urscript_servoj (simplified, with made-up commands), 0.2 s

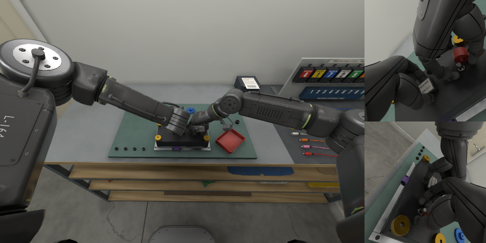R joints 80 43 -92 103 96 -48 -26, 484 -67 88, 0 0 -100, 18 98 0, 22, tips 12 22 105, 20 55 106, 5 58 105, -8 34 56, -18 33 50. L joints 106 14 -125 111 53 -63 111, 493 3 85, 0 0 -100, -100 2 0, 23, tips 10 -25 104, 15 -60 104, 0 -60 104, -9 -36 47, -18 -35 43. Torso joints 743. Base. Head 0 49. Camera 132 -2 560, 66 0 -75, 0 -100 0
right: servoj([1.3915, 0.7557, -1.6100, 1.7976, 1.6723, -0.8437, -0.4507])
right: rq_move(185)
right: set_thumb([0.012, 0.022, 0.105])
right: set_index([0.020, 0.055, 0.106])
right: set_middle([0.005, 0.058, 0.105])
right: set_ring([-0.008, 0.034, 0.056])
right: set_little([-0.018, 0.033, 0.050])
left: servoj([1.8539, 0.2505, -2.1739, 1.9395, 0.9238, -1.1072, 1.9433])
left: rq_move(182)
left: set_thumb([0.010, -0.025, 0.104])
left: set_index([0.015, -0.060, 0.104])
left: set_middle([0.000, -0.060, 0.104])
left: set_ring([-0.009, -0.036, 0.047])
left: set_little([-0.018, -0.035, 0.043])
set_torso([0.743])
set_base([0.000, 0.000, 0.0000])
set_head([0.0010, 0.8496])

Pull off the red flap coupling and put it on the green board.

right: servoj([1.3911, 0.7552, -1.6100, 1.7963, 1.6730, -0.8440, -0.4517])
right: rq_move(210)
right: set_thumb([0.012, 0.026, 0.105])
right: set_index([0.020, 0.049, 0.106])
right: set_middle([0.005, 0.054, 0.105])
right: set_little([-0.018, 0.032, 0.050])
left: servoj([1.8529, 0.2501, -2.1752, 1.9376, 0.9266, -1.1126, 1.9475])
left: rq_move(230)
left: set_thumb([0.022, -0.073, 0.067])
left: set_index([0.017, -0.033, 0.094])
left: set_middle([0.005, -0.035, 0.092])
set_base([0.000, 0.000, 0.0002])
set_head([-0.0003, 0.8496])
